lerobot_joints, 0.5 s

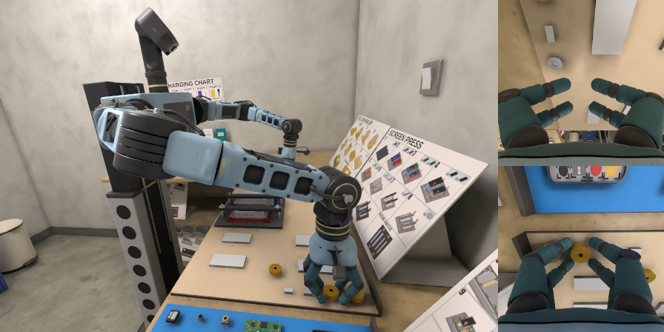R joints 88 47 -111 70 97 -69 -158, 554 -337 25, 0 0 -100, -100 0 0, 22, tips 19 -19 131, 19 19 131, -19 19 131, -19 -19 131. L joints 79 61 -94 99 -92 83 -52, 445 293 48, -14 -1 -99, 0 -100 1, 23, tips 19 19 109, 19 -20 109, -19 -19 109, -19 19 109. Torso joints 662. Base. Camera 494 -720 410, -21 93 -29, 98 19 -9
{"right_j1.pos": 88.3, "right_j2.pos": 46.7, "right_j3.pos": -111.0, "right_j4.pos": 69.6, "right_j5.pos": 97.0, "right_j6.pos": -68.6, "right_j7.pos": -158.0, "right_grip.pos": 20, "right_thumb_x.pos": 18.6, "right_thumb_y.pos": -19.3, "right_thumb_z.pos": 130.7, "right_index_x.pos": 18.6, "right_index_y.pos": 18.9, "right_index_z.pos": 131.2, "right_middle_x.pos": -18.6, "right_middle_y.pos": 19.0, "right_middle_z.pos": 130.9, "right_ring_x.pos": -18.6, "right_ring_y.pos": -18.8, "right_ring_z.pos": 131.2, "left_j1.pos": 79.4, "left_j2.pos": 60.5, "left_j3.pos": -94.5, "left_j4.pos": 98.9, "left_j5.pos": -92.1, "left_j6.pos": 83.1, "left_j7.pos": -51.7, "left_grip.pos": 21, "left_thumb_x.pos": 18.6, "left_thumb_y.pos": 19.4, "left_thumb_z.pos": 109.3, "left_index_x.pos": 18.6, "left_index_y.pos": -19.7, "left_index_z.pos": 109.4, "left_middle_x.pos": -18.6, "left_middle_y.pos": -18.5, "left_middle_z.pos": 108.8, "left_ring_x.pos": -18.6, "left_ring_y.pos": 18.9, "left_ring_z.pos": 108.9, "t1.pos": 661.6, "forward.pos": 0.0, "left.pos": 0.0, "turn_left.pos": 0.0}

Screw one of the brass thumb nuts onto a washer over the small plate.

{"right_j1.pos": 88.3, "right_j2.pos": 46.7, "right_j3.pos": -111.0, "right_j4.pos": 69.6, "right_j5.pos": 96.9, "right_j6.pos": -68.6, "right_j7.pos": -158.0, "right_grip.pos": 20, "right_thumb_x.pos": 18.6, "right_thumb_y.pos": -19.4, "right_thumb_z.pos": 130.6, "right_index_x.pos": 18.6, "right_index_y.pos": 19.4, "right_index_z.pos": 130.5, "right_middle_x.pos": -18.6, "right_middle_y.pos": 18.9, "right_middle_z.pos": 131.0, "right_ring_x.pos": -18.6, "right_ring_y.pos": -19.0, "right_ring_z.pos": 130.5, "left_j1.pos": 78.3, "left_j2.pos": 63.1, "left_j3.pos": -94.5, "left_j4.pos": 94.9, "left_j5.pos": -92.4, "left_j6.pos": 82.1, "left_j7.pos": -58.2, "left_grip.pos": 20, "left_thumb_x.pos": 18.6, "left_thumb_y.pos": 20.1, "left_thumb_z.pos": 109.9, "left_index_x.pos": 18.6, "left_index_y.pos": -19.4, "left_index_z.pos": 109.3, "left_middle_x.pos": -18.6, "left_middle_y.pos": -18.4, "left_middle_z.pos": 108.6, "left_ring_x.pos": -18.6, "left_ring_y.pos": 18.3, "left_ring_z.pos": 108.9, "t1.pos": 661.6, "forward.pos": 0.0, "left.pos": 0.0, "turn_left.pos": 0.0}
